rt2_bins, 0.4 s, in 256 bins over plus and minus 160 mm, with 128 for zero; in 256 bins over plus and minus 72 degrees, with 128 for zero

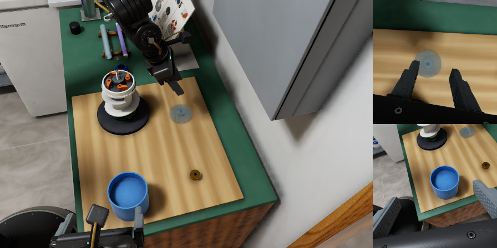R 453 -132 280, 2 76 -65, 100 0 3, 110. L 637 284 169, 45 -1 -89, -3 -100 0, 46. Camera 541 -329 837, 12 57 -81, 99 -12 6

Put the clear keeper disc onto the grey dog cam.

0 128 128 128 128 128 128 0 139 133 80 128 110 169 148
